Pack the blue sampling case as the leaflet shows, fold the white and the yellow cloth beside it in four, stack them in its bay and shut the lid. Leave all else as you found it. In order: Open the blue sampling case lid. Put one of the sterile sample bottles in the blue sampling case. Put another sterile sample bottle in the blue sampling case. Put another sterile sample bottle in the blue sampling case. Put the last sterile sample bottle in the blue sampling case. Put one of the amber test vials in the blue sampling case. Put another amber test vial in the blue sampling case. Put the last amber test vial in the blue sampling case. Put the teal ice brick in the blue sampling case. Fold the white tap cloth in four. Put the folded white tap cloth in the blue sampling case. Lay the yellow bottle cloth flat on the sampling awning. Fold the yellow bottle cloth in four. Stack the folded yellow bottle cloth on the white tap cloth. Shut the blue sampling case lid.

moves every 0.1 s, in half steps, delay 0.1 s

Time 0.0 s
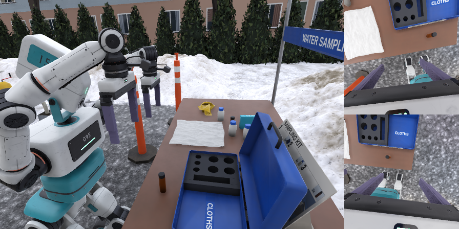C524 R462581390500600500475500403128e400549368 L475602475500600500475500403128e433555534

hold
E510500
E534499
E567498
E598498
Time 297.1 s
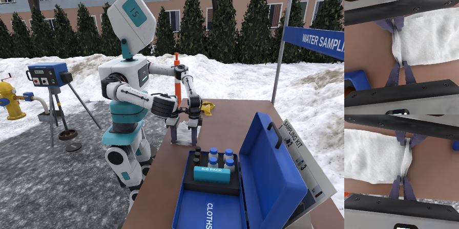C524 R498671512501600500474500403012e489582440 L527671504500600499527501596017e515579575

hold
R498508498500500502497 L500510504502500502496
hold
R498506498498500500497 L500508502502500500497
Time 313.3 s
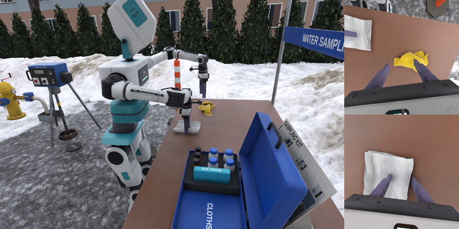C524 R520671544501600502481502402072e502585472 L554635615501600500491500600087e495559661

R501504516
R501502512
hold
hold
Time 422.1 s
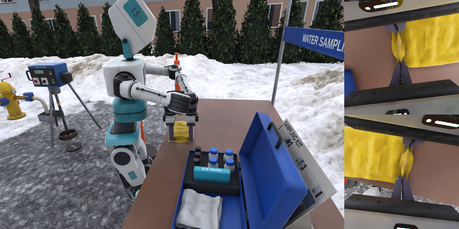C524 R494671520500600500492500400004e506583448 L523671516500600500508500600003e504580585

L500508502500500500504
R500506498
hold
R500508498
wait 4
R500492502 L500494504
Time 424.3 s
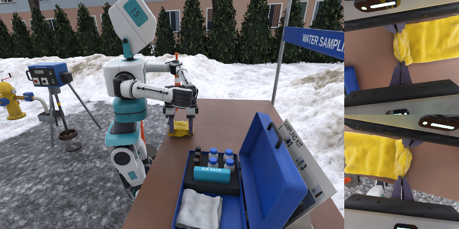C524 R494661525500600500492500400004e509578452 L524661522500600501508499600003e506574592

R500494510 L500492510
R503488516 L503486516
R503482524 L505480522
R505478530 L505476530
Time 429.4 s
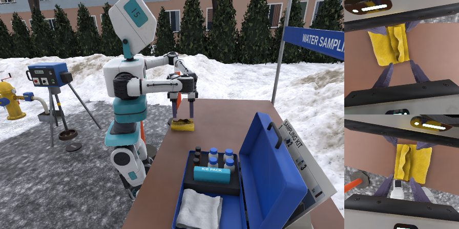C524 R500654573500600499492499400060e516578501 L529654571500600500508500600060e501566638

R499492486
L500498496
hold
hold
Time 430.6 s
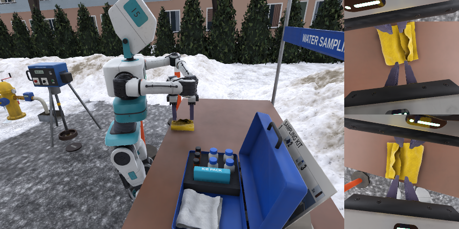C524 R499657564500600503492503400020e517579489 L529657562500600503508497600019e505567628

R498534494 L498530494
R500532496 L500532496
R500532498 L500532498
R500532500 L500530500
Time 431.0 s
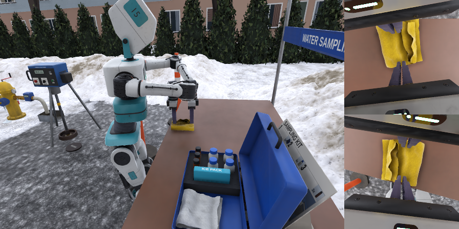C524 R499664562500600504492504400006e517583488 L529664560500600503508497600006e505571625

R500526500 L500524500
R500518500 L500518500e502500494
R500508502500500500497 L500510500e500498498
R500502500
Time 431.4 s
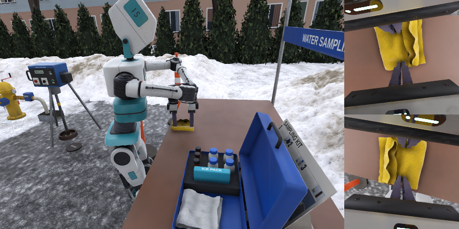C524 R499670562500600503492504400006e516586488 L528670560500600503508497600006e506574624

hold
R500502500500500500509
hold
hold
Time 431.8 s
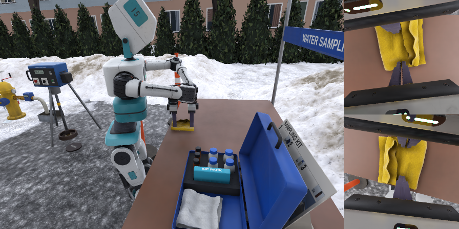C524 R499670562500600503492503400000e516586488 L528670560500600503508497600006e506574624

hold
hold
hold
hold
R501502514500500500540 L503500516502500500540
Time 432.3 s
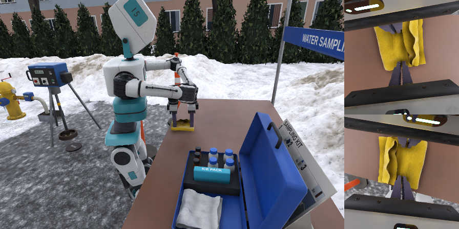C524 R499670562500600503492503400005e516586488 L528670560500600503508497600006e506574624

R501502530500500500540 L503502532502500500540
R501502536500500500540 L504502538502500498540
R501502536500500500540 L501500536500500500540
R503500536502500500540 L501500536500500500540
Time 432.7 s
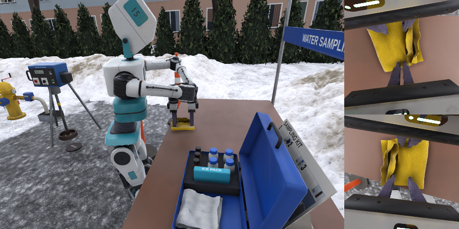C524 R499670567500600503492503400045e516587493 L529670566501600504508496600020e505574628

R503500534502500500540 L503500534500500500540
R501502520500500500538 L503500520500500500540
L500500506500500500533
hold
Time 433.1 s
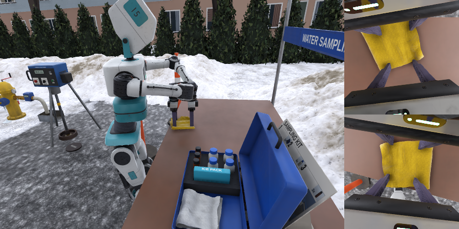C524 R500670574500600503492503400085e515587500 L529670572501600503508497600078e503573634

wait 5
L500502500
hold
hold
R502494498502500500490 L500490500
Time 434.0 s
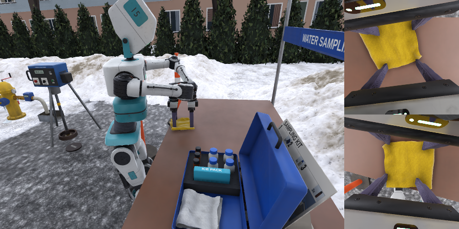C524 R500670574500600503492503400100e515587500 L529670572501600503508497600100e503573634

R502486498502500498490 L500476502
R500476500502500498490 L502458504502498500500e498468502
R500468500500500500490 L502446506
R502464496498498500486 L509442514500502502500
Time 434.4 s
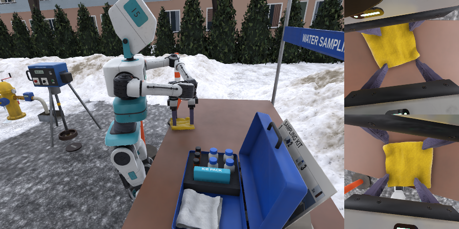C524 R500666574501600504492504400090e515586499 L530663573501600504507496600100e502570635

R504464490498496500500 L515444523498504502500
R505468482498494500500 L523452535498504500500
R509474474496494500500 L528458541498504500500
R513482467496494500500 L528462547498502500500
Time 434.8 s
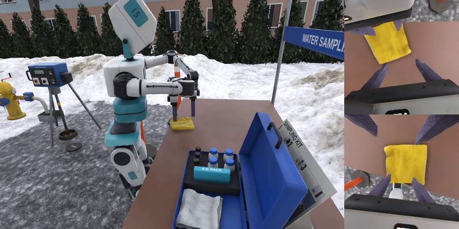C524 R501659571501600503496503400076e516581497 L534652579501600503510497599100e500564640

R513490465 L526466551498502502500
R517496465498498500500 L522468553498504500500
R519500465 L518470555498506500500e477484533
R519506465 L514472559500506500500
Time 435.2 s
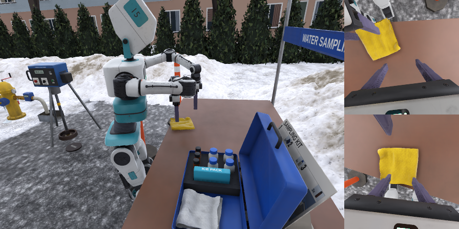C524 R504656563500600501498501400076e517579490 L539644590500600500513500599100e495562648

R521508467 L514474559500506500500
R523510471 L512474560500508500500
R525514473 L510476562502508500500
R521520479 L508482560502506500500
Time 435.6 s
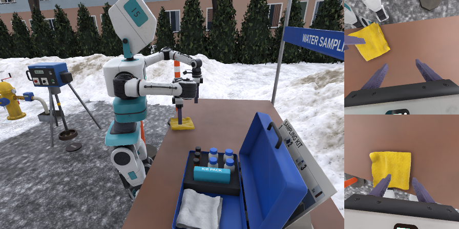C524 R509658556500600501498501400076e517579482 L542638604500600500518500598100e490559655

R516526487 L508486554500504500500
R510524494 L504490544500504500500e483494517
R506516498 L501494532
R504508498 L501496516
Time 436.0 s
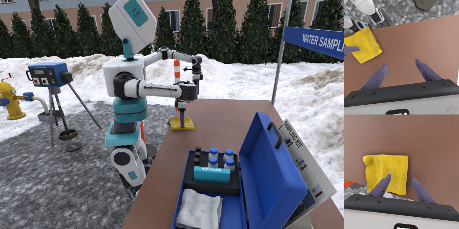C524 R512663554500600501498501400076e517581479 L543635615500600500522500598100e485559661

hold
hold
hold
R498502510500496500512
R499502520500492500500
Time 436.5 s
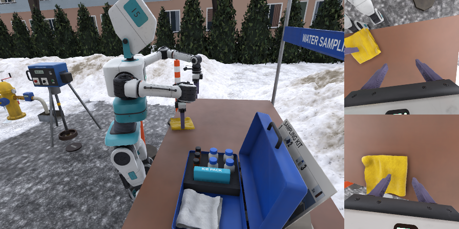C524 R512664553500600501498501400076e516582479 L543635616500600500522500598100e484559661

R499506522500490500500
R501510520502490500500
R501516514502490500500
R500520508502492500500
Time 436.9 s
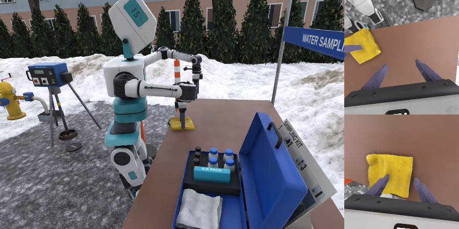C524 R512665557500600501504501400088e517583483 L543635616500600500522500598100e484559661

R498522504
R500520500
R500512498
hold
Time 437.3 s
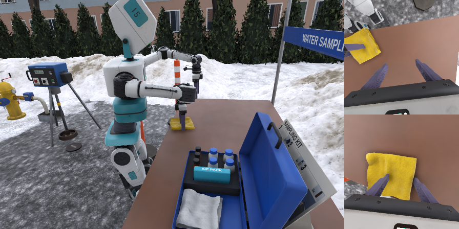C524 R512670559500600502509502400088e516585484 L543635616500600500522499598100e484559661

hold
hold
R500500496500500500478
R502500490
R502500488
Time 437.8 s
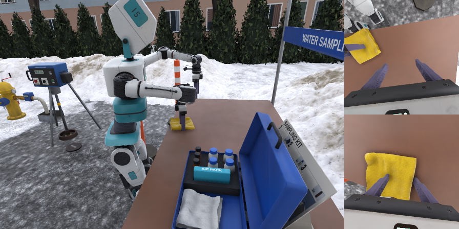C524 R512670558500600502509502400088e516585484 L543635616500600500522500598100e484559661

R502500488
hold
hold
hold
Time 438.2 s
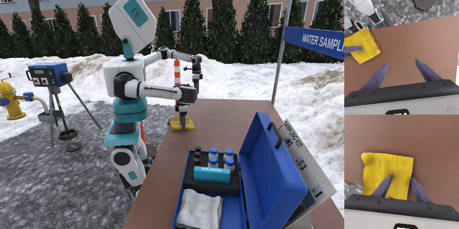C524 R513670556500600502509502400066e516585482 L543635616500600500522500598100e484559661

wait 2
R500502500
R500504500
hold
R500502500
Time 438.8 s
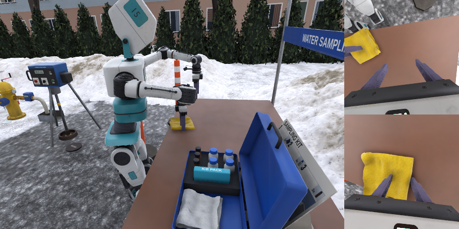C524 R512671556500600502509502400066e516585482 L543635616500600500522500598100e484559661

R500504500
hold
R500504500
hold
R500504496
R500506492
R502504488
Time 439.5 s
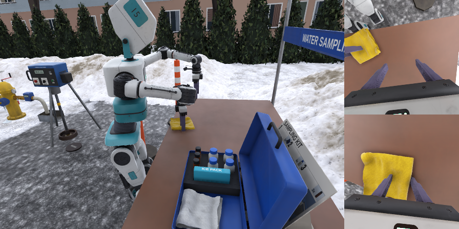C524 R513671556500600503509503400066e516586481 L543635616500600500522500598100e484559661

R501504484
R501506484
R499506484
R499506484
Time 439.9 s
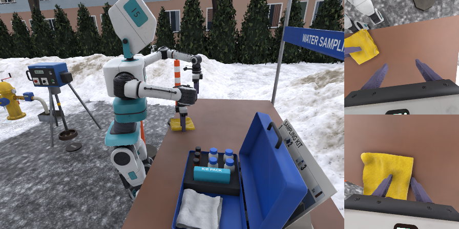C524 R513671554500600503509503400066e516585479 L543635616500600500522500598100e484559661

R501506484
hold
R500506492
hold
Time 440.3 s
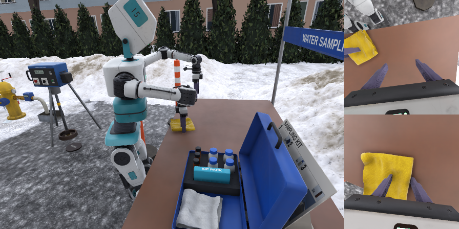C524 R513671552500600503509503400066e516585477 L543635616500600500522500598100e484559661

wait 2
R498506502496500500485
R498506510
hold
R498506500
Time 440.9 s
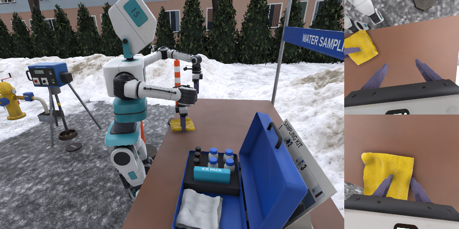C524 R513671553500600503509503400054e516585478 L543635616500600500522499598100e484559661

hold
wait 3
R498506504498500502490
R498506512498500502490
R498506510498500500490
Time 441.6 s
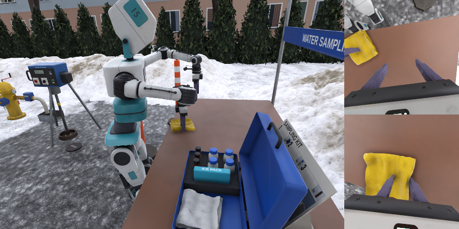C524 R513671553500600502509502400051e516585479 L543635616500600500522499598100e484559661

R498506500498500500494
hold
hold
hold
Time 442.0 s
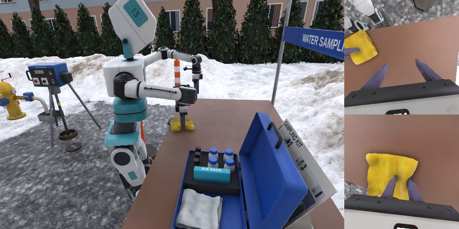C524 R513671555500600502509502400035e516586480 L543635616500600500522500598100e484559661

hold
R498506504498500500490
R498506510498500500490
R498506508498500500495
R498506504
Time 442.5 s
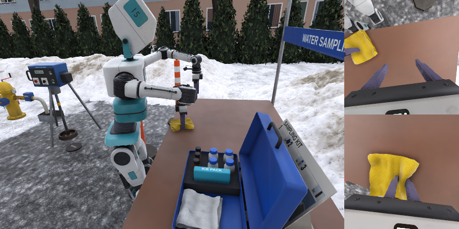C524 R513671556500600502509502400026e516586482 L543635616500600500522499598100e484559661

hold
hold
hold
hold
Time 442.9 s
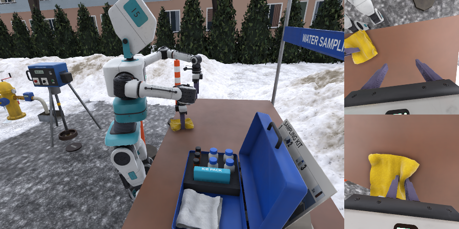C524 R512671557500600502509502400021e516586482 L543635616500600500522499598100e484559661

hold
R500506500500500500495
R498506502
R498508502498502500495
hold
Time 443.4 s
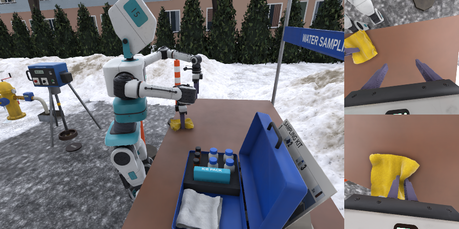C524 R512671557500600503509502400013e516586482 L543635616500600500522499598100e484559661

R498508500498500500496
hold
R498508498500500502497
hold
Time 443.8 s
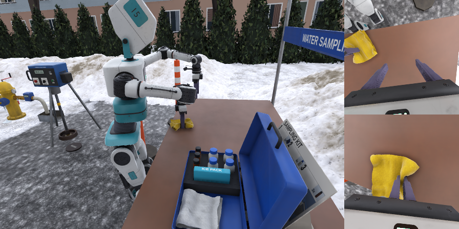C524 R512671558500600502509502400009e516586483 L543635616500600500522499598100e484559661

hold
R500508498498500500500
hold
hold
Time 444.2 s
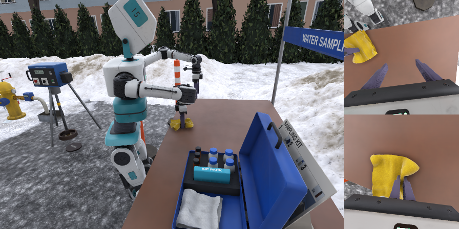C524 R512671558500600502508502400009e516586483 L543635616500600500522499598100e484559661

hold
R500494498
R500482498
R500468500
R500456502498500500500
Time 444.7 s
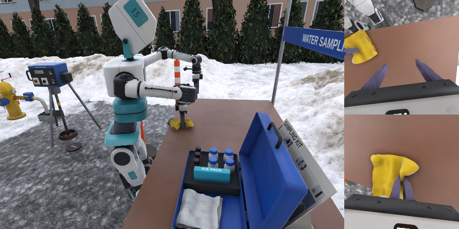C524 R513669558500600502508502400009e516585483 L543635616500600500522500598100e484559661

R500454502
R500456502498500500500
R500456502
R500456502498498500500
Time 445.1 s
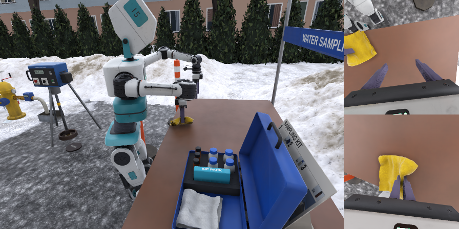C524 R513659558500600501508501400009e517580483 L543635616500600500522500598100e484559661

R500462502
R500472502
R500484500
hold
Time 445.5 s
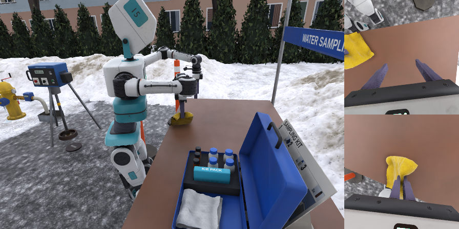C524 R512651558500600500509500400009e517575484 L543635616500600500522500598100e484559661

hold
hold
R500490500
R500476500500502500500
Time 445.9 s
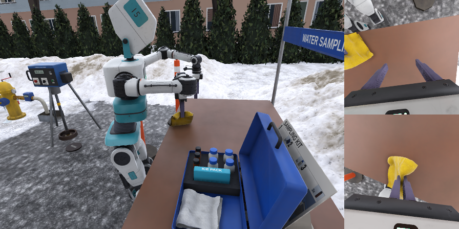C524 R513650558500600500509500400009e517575484 L543635616500600500522500598100e484559661

R502464498
R504456496
R504444490500502500500
R505436484
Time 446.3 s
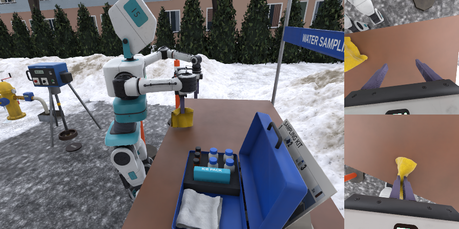C524 R513641558500600500508500400009e517571483 L543635616500600500522500598100e484559661

R507432478498504500500
R509434470498506500500
R512440457500506500500
R514448445500506502500
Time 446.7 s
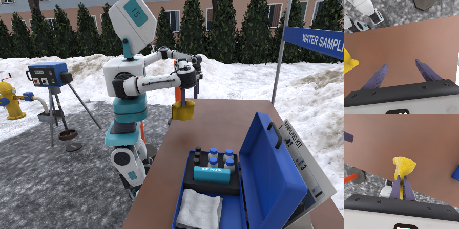C524 R515626552501600500505500400009e516564478 L543635616500600500522500598100e484559661

R513456437500506502500
R513460435500506500500
R513466431498506500500
R515470429498506500500
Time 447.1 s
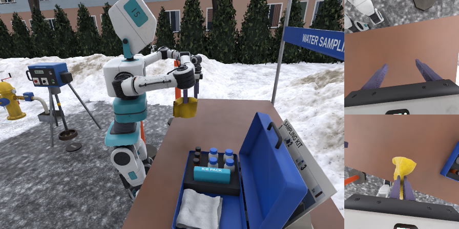C524 R518617538500600500500500400009e513560465 L543635616500600500522500598100e484559661

R515476427498506500500e474492439
R515482427498506500500e470492439
R513488425498508500500
R513492425500510500500
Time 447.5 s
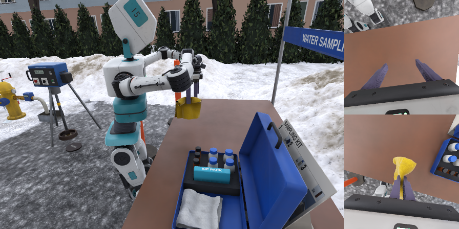C524 R521612522500600500495500400009e507558451 L543635616500600500522500598100e484559661

R515494423500512500500
R515496423498514500500
R513498423498516500500
R513498423498516500500
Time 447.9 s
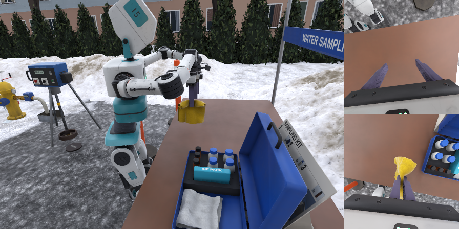C524 R524610505500600500485500401009e499560438 L543635616500600500522500598100e484559661

R513498423498514500500
R513498423500514500500e454504458
R511498423500514500500
R511498423498514500500
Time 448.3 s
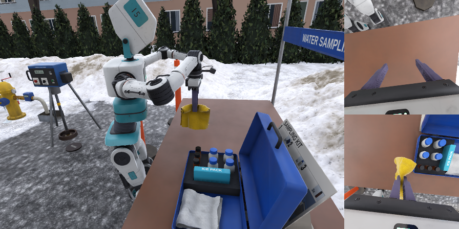C524 R527610488500600500474500403009e489562428 L543635616500600500522500598100e484559661

R511498427498514500500
R511498431500512500500
R508500440498510500500
R506500450498508500500
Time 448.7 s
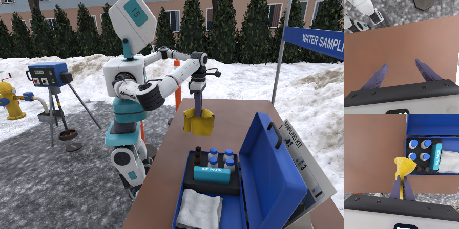C524 R529610472500600500465500406009e480564421 L543635616500600500522500598100e484558661

R504500462500508500500
R503500474
R501500486498502500500
hold
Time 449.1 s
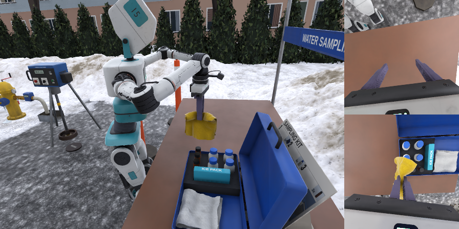C524 R530610464500600500461500408009e475566419 L543635616500600500522500598100e484558661

hold
hold
E488496
E463488
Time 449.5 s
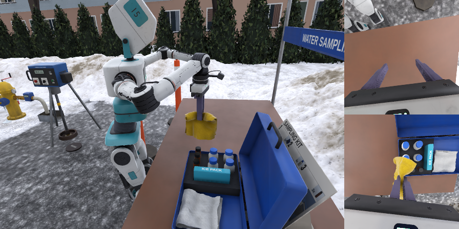C524 R530610464500600499461499408009e476566419 L543635616500600500522500598100e484558661

E434480
E416475
E419476
E443483
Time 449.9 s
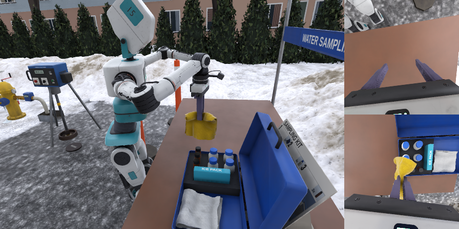C524 R530610464500600499461499408009e476566419 L543635616500600500522500598100e484558661

hold
hold
hold
hold
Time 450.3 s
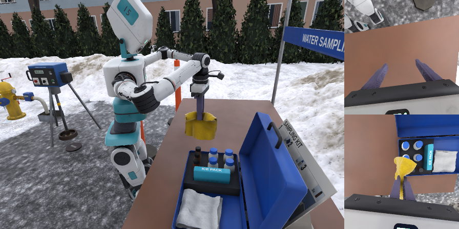C524 R530610464500600499461499408009e476566419 L543635616500600500522500598100e484558661

hold
hold
hold
hold
